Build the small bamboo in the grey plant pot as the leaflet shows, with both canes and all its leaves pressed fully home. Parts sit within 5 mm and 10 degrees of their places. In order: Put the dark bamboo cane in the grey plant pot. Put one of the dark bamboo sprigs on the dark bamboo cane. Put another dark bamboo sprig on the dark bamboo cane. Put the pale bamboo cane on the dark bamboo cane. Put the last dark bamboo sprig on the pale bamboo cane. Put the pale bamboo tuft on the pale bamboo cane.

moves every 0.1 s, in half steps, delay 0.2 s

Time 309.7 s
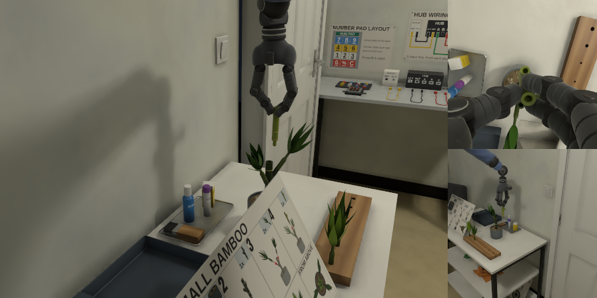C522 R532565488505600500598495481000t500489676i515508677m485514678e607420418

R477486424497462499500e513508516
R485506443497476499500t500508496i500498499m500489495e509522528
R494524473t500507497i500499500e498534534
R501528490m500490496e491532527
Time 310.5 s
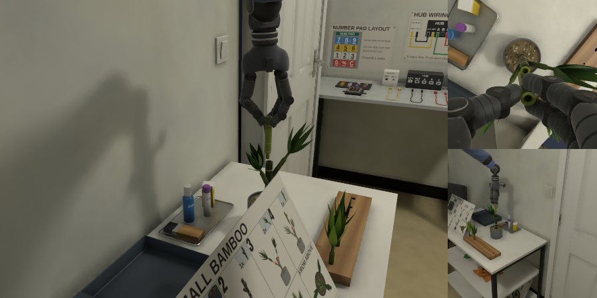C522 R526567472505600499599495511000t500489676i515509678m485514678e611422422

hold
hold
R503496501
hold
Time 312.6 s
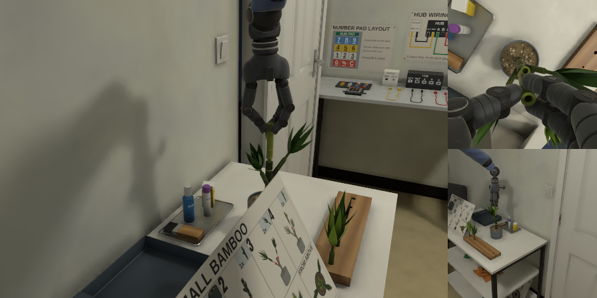C522 R527573472507600501599493511000t500489676i515509678m485514678e611426426

R503512498
R503514498m500488495
R503514498
R504516499
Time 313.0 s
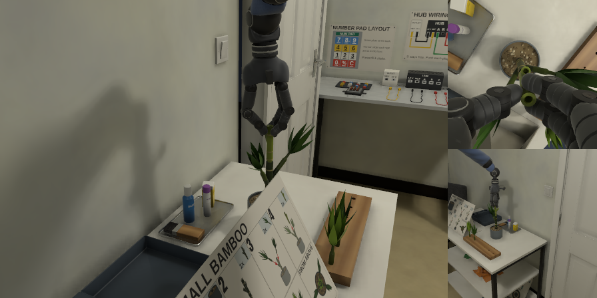C522 R527574472507600501599493511000t500489676i515508678m485514677e610427426

R504516499
R505512497
hold
hold
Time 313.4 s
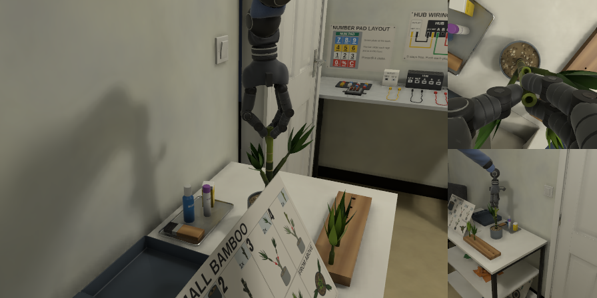C522 R527575472507600501599493511000t500490675i515508677m485514677e610428427

hold
R504506499
R506502498
R506498498
R505494497
hold
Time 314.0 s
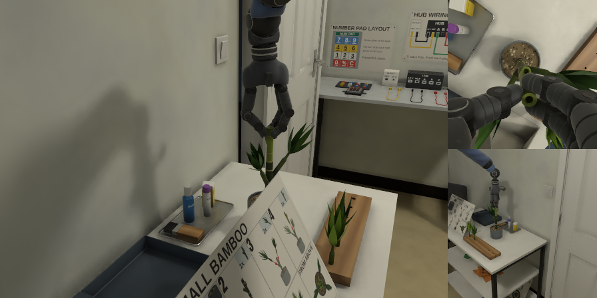C522 R527575472507600501599493511000t500490676i515508678m485514677e610428427

Rm500486495
Rt500505498i500499499m500489496
hold
hold
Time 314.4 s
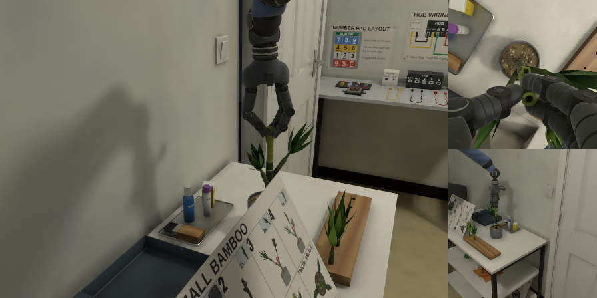C522 R527575472507600501599493511000t500489676i515509678m485514677e611428427

Rm500490496
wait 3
R502494496
hold
R503492498
hold
Rt500507498m500489496
Rt500508496i500498499m500488495
R502494496t500506497m500491496
Rt500502499i500499500m500497499
Rt500499500i500501500m500501500
Rt500498500i500502500m500502500
Rt500496500i500504500m500503500
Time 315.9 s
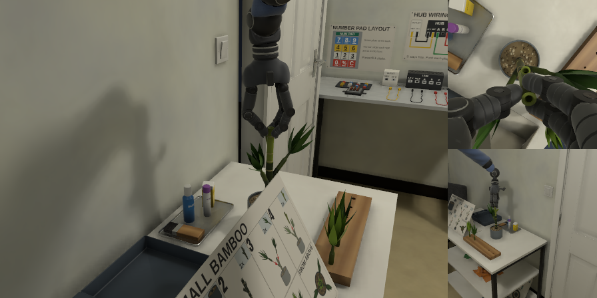C522 R527575472507600501599493511002t500488676i515509678m485516678e611427427

Rt500495500i500505500m500504500
Rt500490501i500513500m500510500
Ri500514500m500511500
Rt500494500i500514500m500510499
Rt500497500i500508500m500504500
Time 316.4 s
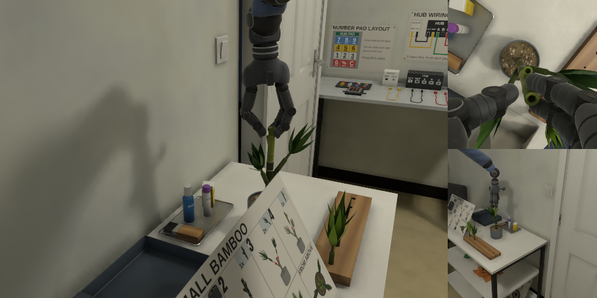C522 R527574472507600501599493511017t500481677i515517678m485523678e611427427

Ri500500501m500497500
Ri500496500m500493500
Rm500494500
hold
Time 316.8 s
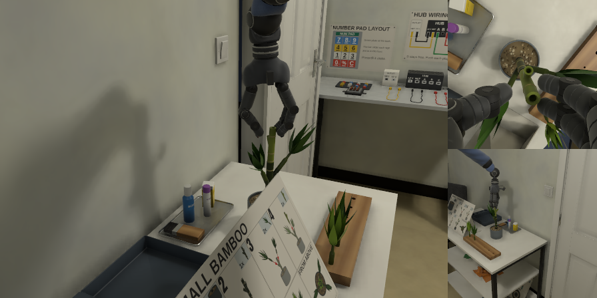C522 R528574472507600501599493511028t500476677i515526678m485527678e611427427

hold
R501478497
R499458496
R506450484499498498500
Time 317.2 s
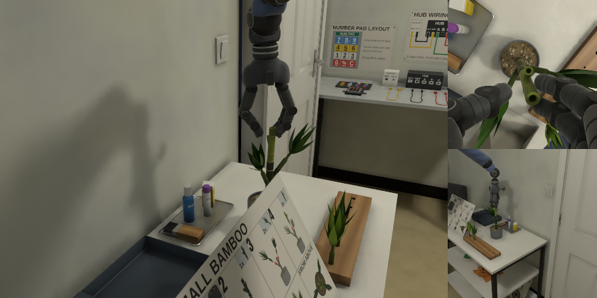C522 R527573472507600501599493511024t500476677i515523678m485523678e611427426

R515456469495492496500t500496500i500504500m500504500e506490494
R530476447482482488500t500492500i500508500m500508500e490502495
R544498436467474479500i500507500
R554508436455468472500
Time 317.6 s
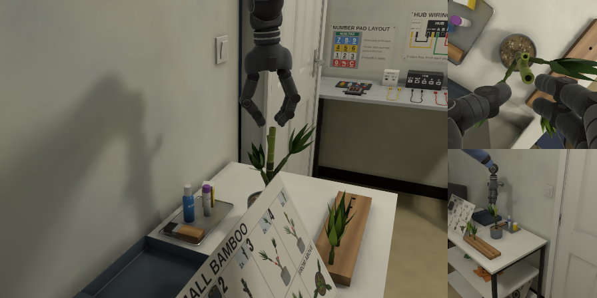C522 R530565466510599497598490518030t500473677i515526678m485526678e613422423

R562506445451466472500
R578518459455460482500
R589538471460456493500
R582564483469456504500
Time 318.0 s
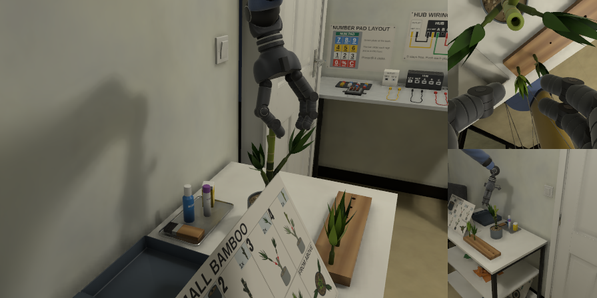C522 R543568454530591472588485546039t500468677i515530678m485531678e604424419

R564582492479460509500
R548584493487470509500
R537570490493480507500
R527554487
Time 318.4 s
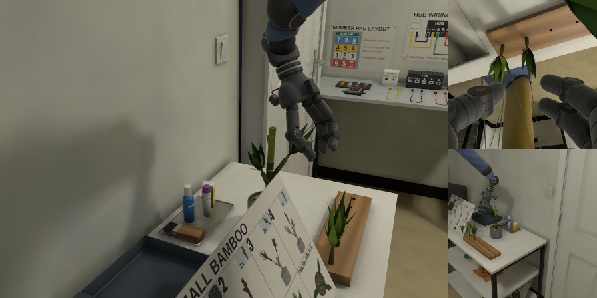C522 R557584452535587466571498570040t500468677i515530678m485531678e602429422

R523538485499498503500
R514520489
hold
hold
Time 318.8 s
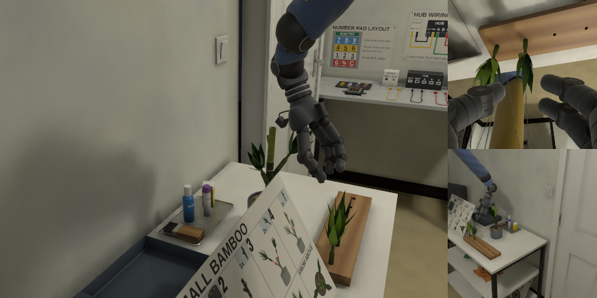C522 R561593449535587466568501573039t500468677i515530678m485531678e603432426

hold
R508512495
R515530490500498500500
R522544486
R523548485
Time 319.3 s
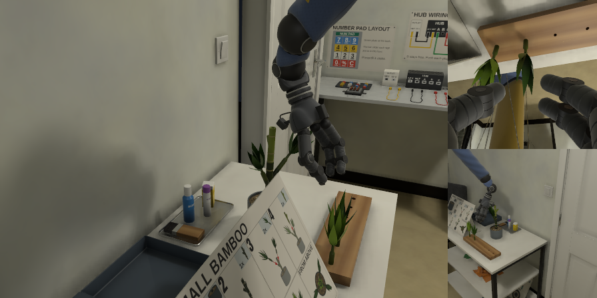C522 R562595449535588466569501573040t500468677i515530678m485531678e603434427

R522548483
R521542481
R518534484
R515526486
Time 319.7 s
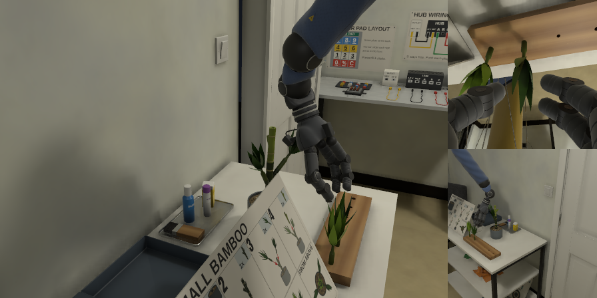C522 R566606446535587466568501573040t500468677i515530678m485531678e602439431

R511518491
R507510493
hold
R503498498
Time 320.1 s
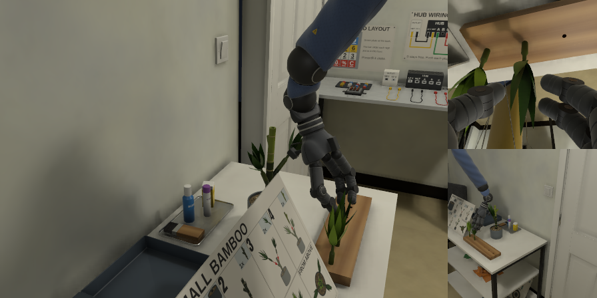C522 R568611443535587466568501573040t500468677i515530678m485531678e602442433

Rt500505500i500496500m500496500
Rt500506500i500495500m500495500
hold
Rt500506500i500495500m500495500
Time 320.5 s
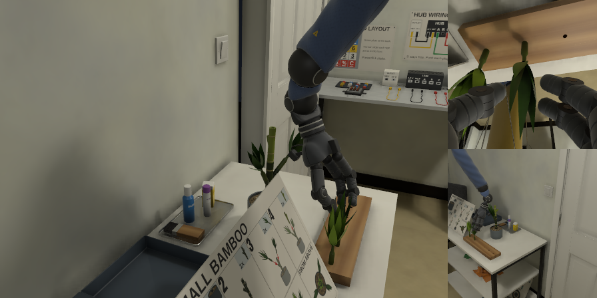C522 R569612443535587467568501573033t500472677i515528678m485528678e602442433

Rt500506500i500495500m500495500
Rt500502500i500495500m500499500
Rt500500499i500495500m500501500
Ri500495500
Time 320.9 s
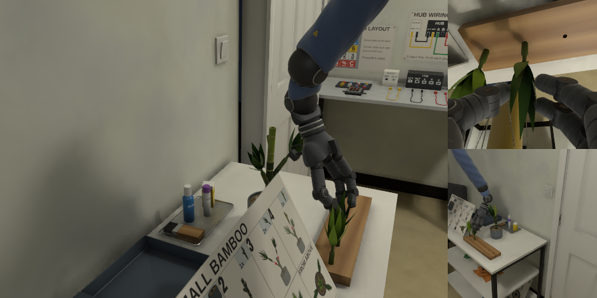C522 R569612443535587467568501573025t500476677i515522678m485526679e602442433

Ri500495500
Rt500508498i500497499m500494499
Rt500518494i500490496m500486496
Rt500527488i500483492m500480492
Rt500525489i500482492m500480493
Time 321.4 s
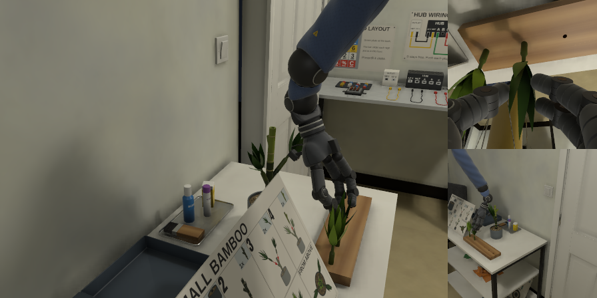C522 R569612443535587467568501573023t500476676i515519678m485525678e602442433

R503490498t500522491i500484494m500482494
R503484498i500484494
R501474497
R501466497
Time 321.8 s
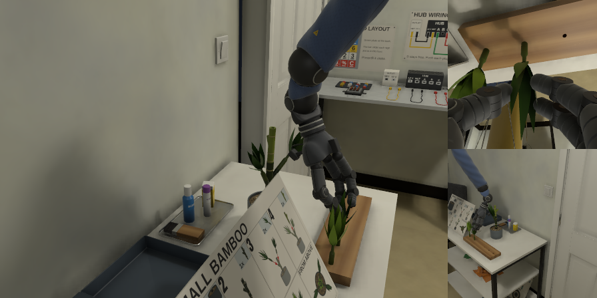C522 R569611443535588467568501573020t500478676i515518678m485524678e603441433

R502456499
R503456498
R502468499
hold
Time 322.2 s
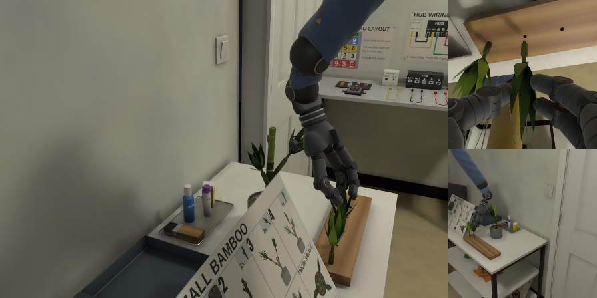C522 R569603443535588467568501573020t500478676i515518678m485524678e605435430

hold
hold
hold
R503464498
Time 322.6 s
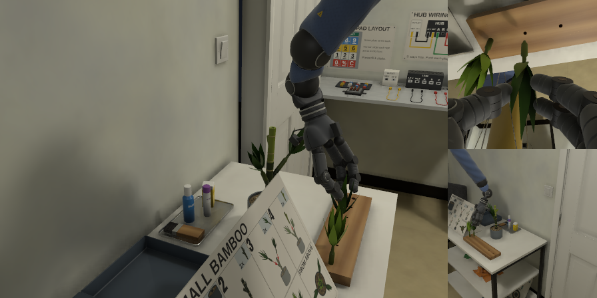C522 R569602443535587467568501573020t500478676i515518678m485524678e605435430

R503430498
R501402497503506498500t500523490i500483493m500481493
R499396498506516494500t500526489i500480492m500478492
R487402509513534487500t500528487i500478491m500476491
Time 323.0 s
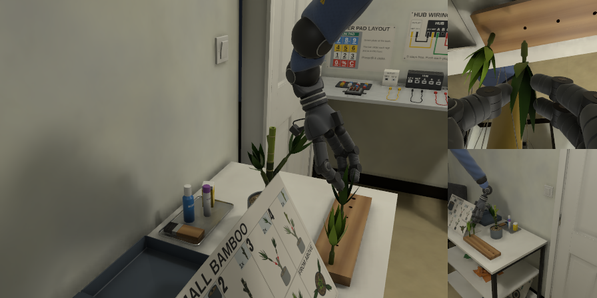C522 R569590443535588467569500572020t500478676i515518678m485524678e609427425

R476416518520550480500t500530486i500477490m500475490
R466434522524558478500t500529486
R463446524524560478500
R464454526522562476500
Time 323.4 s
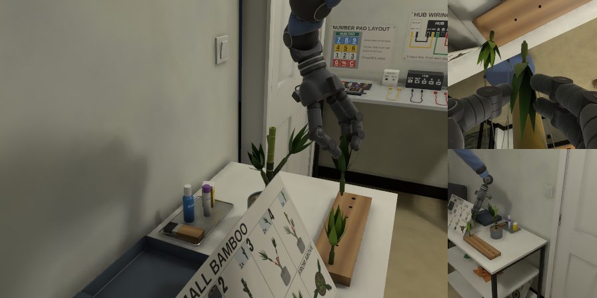C522 R564573447535588467587483546020t500479676i515518677m485524678e613420421

R464460526522562476500
R464466526525560476500
R464470526525560476500
R463472524525560476500
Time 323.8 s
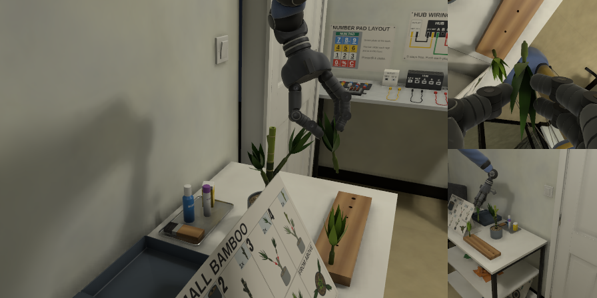C522 R556564453535588467593463501020t500479676i515518677m485524678e610422421

R464474526524560478500
R466476525524560478500
R469476525525560479500
R470476527525560479500
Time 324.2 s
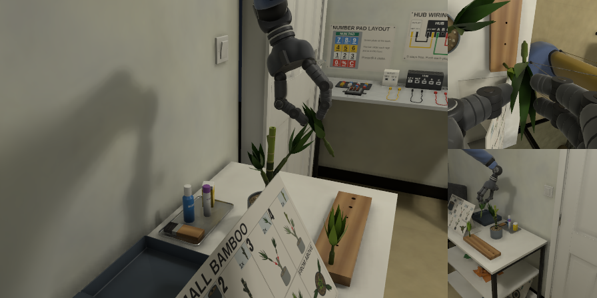C522 R548559459535587466576452455020t500479676i515518677m485524678e603427422

R472476527525558479500
R472476527526558481500
R474476526529560481500
R476476530528560484500e465526497
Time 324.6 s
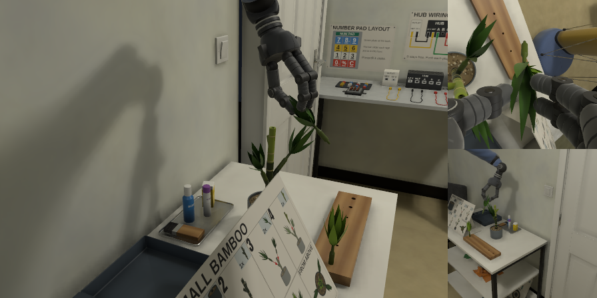C522 R542555465534588467541455421020t500479676i515518677m485524678e596431421

R477476531529560486500e466518491
R480474532529560486500e471514488
R479474530528562489500e476516496
R480474532528562491500e483518504
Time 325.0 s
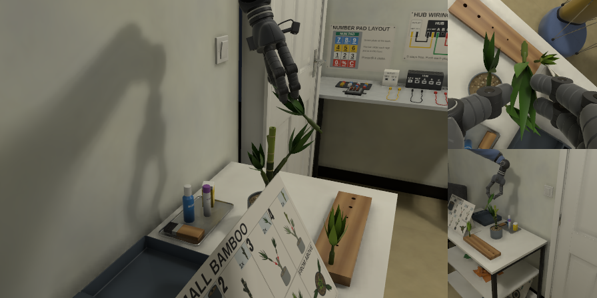C522 R536551473531591471497471404020t500479676i515518677m485524678e592433420

R482474535528562491500e486518504
R483474537526562493500e486516504
R482474538527562494500e489514505
R485474539526564495500e494518509
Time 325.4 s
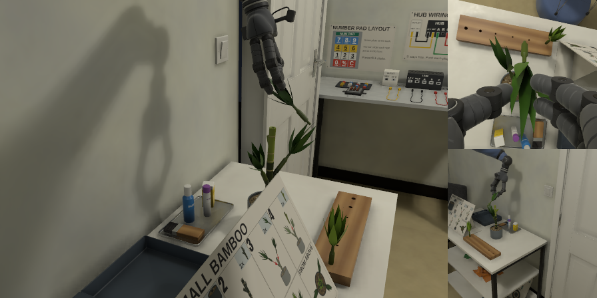C522 R531546481526594476453491412020t500479676i515518677m485524678e592434421

R487472542525564498500e493520512
R486470548525564498500e490524511
R484470549523564499500e484522505
R482472552522566500500e476528506
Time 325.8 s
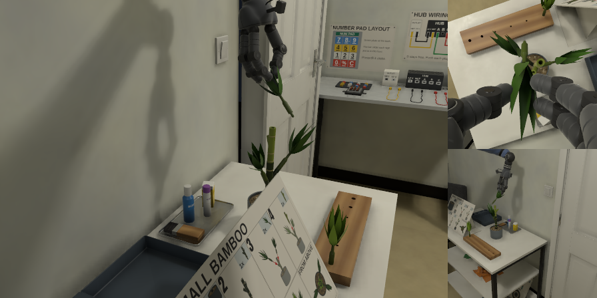C522 R527541490520597483418506443020t500479676i515518677m485524678e593435422

R483476554519564500500e467538505
R484498546516558499500e467550515
R488526529513548498500e479550523
R500548500509530499500e510530530
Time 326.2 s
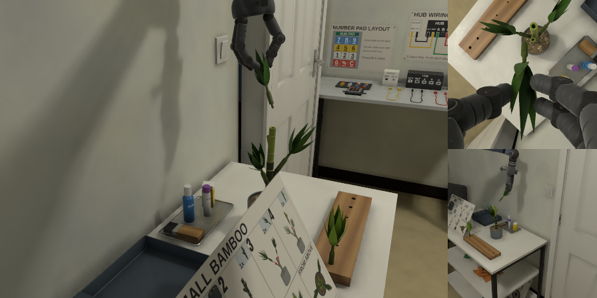C522 R523538502514598488402513486020t500479676i515518677m485524678e589439423

R509552473e533512533
R511544462e535510532
R512534466
R506518480t500526488i500478490m500476490
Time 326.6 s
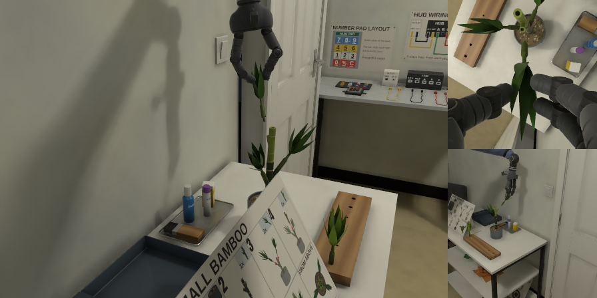C522 R523548499514599490401514500020t500479676i515518677m485524678e596441429

R502506492t500523490i500480492m500478492
Rt500520492i500483493m500482493
hold
hold
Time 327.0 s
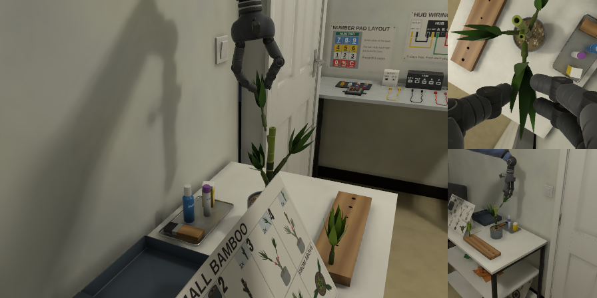C522 R523551497514599490401514500020t500479676i515518677m485524678e599441431

hold
R507496496
R507496496
hold
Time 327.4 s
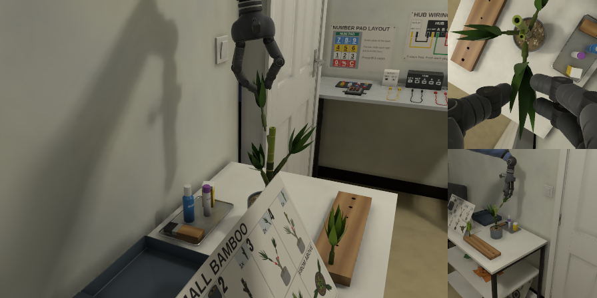C522 R524551497514599490401514500020t500478676i515518677m485524678e599441431

hold
R503496498
hold
R505498497
R508500495498500501500
R512502492
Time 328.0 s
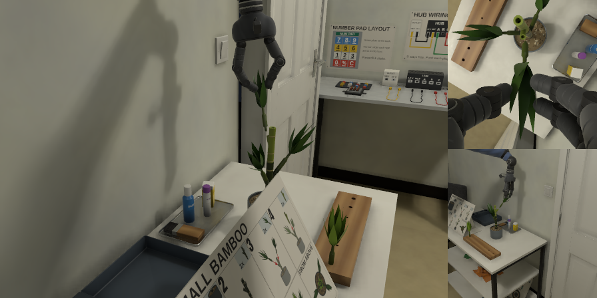C522 R524551497514599490401514500020t500478676i515518677m485524678e600441431

R513502494497502502500
R512504492
R509506492
R505506490
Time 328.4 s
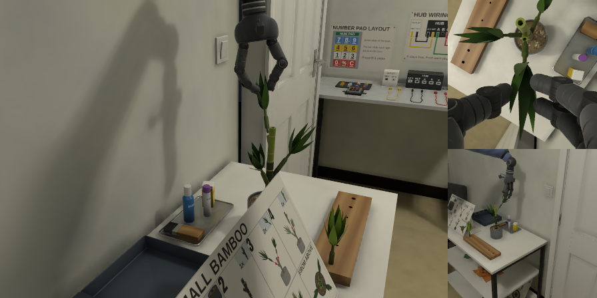C522 R526553496512599488401512500020t500478676i515518677m485524678e603441434

R503504491
R505502492
R505500492
R503500493503500501500
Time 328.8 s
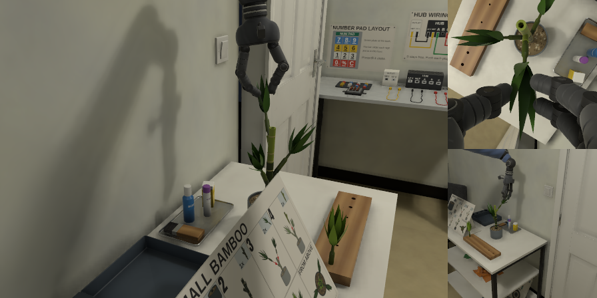C522 R526554495512599488401513500020t500478676i515518677m485524678e604442434

R503498493
R503496493t500523490i500482492m500480493
R503496493t500526489i500479491m500478492
R503498493503500501500t500527487i500478490m500477491
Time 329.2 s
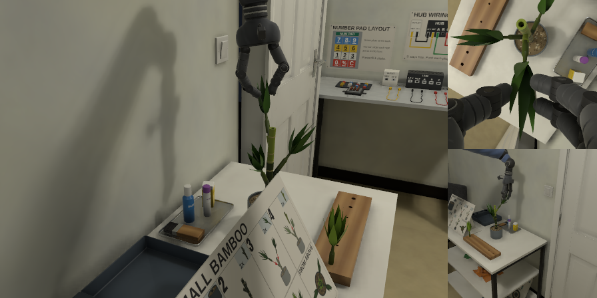C522 R526554494512599489401512500020t500478676i515518677m485524678e605441435

R503498493t500526489i500480492m500478492
R505496492503500501500t500529487i500477490m500475491
R503496493t500529486m500475490
R502496492502500499500
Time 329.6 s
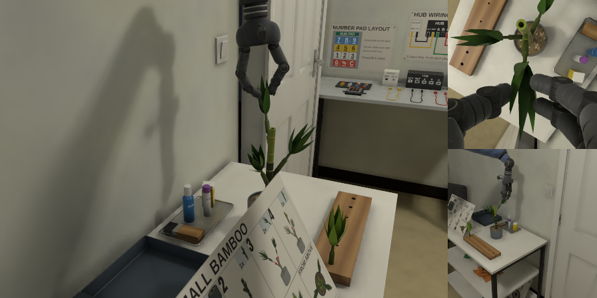C522 R526554493512599491401512500020t500479676i515518677m485524678e607441435

R502496492502500499500
R502498492503500501500
R505498492503500501500
R505496492503500501500
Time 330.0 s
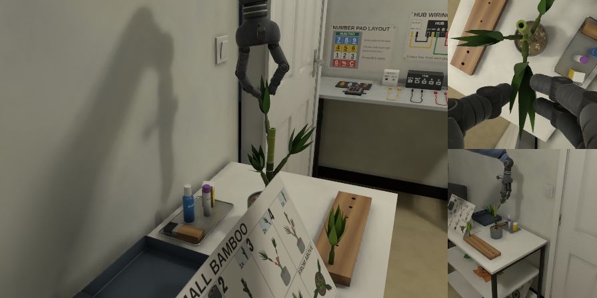C522 R526554492513599492401513501020t500479676i515518677m485524678e607440435

R502494492503500501500t500526488i500480491m500477491
R502496492503500501500t500520492i500484494m500482494
R503496493
R503496493503500501500t500521491i500483493m500481493
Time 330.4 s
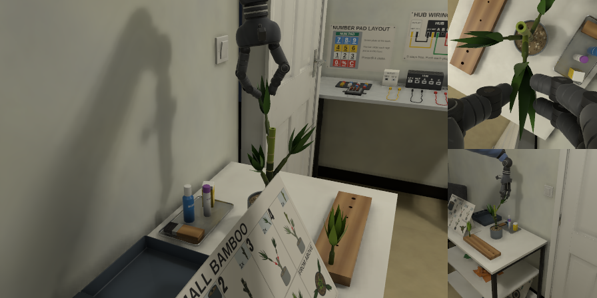C522 R526554491512599494401512501020t500478676i515518677m485524678e608439435

R503496493t500523491i500482493m500480493
R503496493503500501500
R503496493t500526488i500480491m500478491
R502498492502500499500t500529486i500477490m500475490
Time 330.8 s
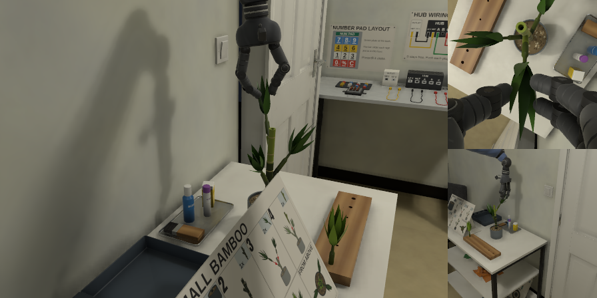C522 R526554491512599495401512501020t500478676i515518677m485524678e609439435

R502498489504500499500
R503500486504500499500
R504502488503500501500
R503508491
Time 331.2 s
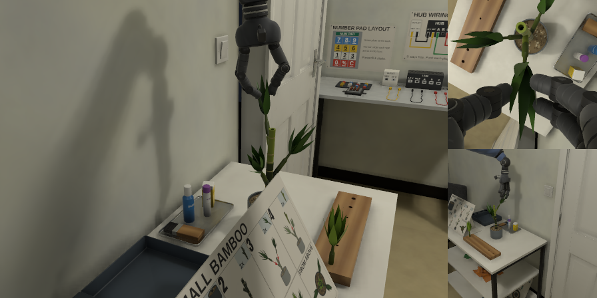C522 R525553489513599498401513501020t500479676i515518677m485524677e610438435

R505510492
R506510494
R506508494
R504506495
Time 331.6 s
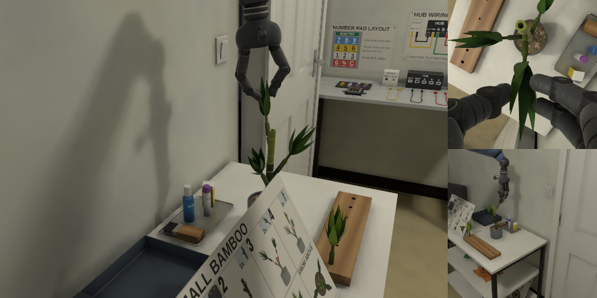C522 R526555488513599498401513501020t500479676i515518677m485524678e611438435

hold
hold
R504504502497500499500
R503504508494500499500
R500504512494500499500
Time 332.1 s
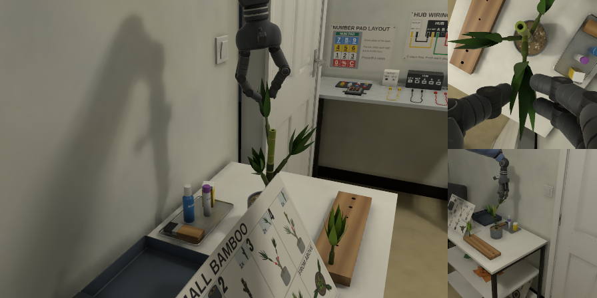C522 R526555488513599498401513501020t500479676i515518677m485524678e610438435

R500504512494500499500
R500502512493500500500
R500500512493500500500
R503500512493500497500
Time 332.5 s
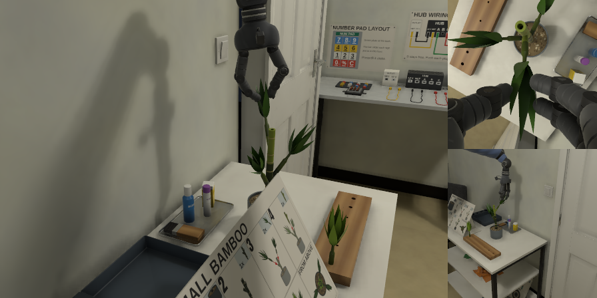C522 R525556491514599493401514500020t500479676i515518677m485524678e605441434

R502500511494500499500
R501498504496500501500t500524490i500481492m500479492
Rt500520493i500484494m500482494
R503496498t500520492
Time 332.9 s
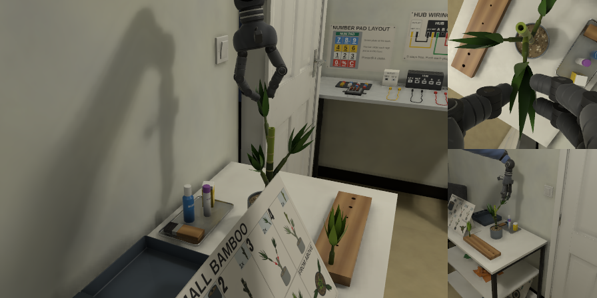C522 R525556493515598488401515500020t500479676i515518677m485524678e601443433

hold
hold
hold
R501498497
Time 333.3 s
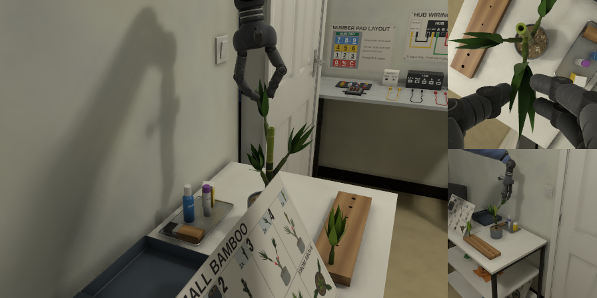C522 R525556493515598487401515499020t500478676i515518677m485524678e601443433

R501498497
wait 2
Rt500516494i500488495m500486495
Rt500505499i500496499m500495499
Rt500499500i500501500m500501500
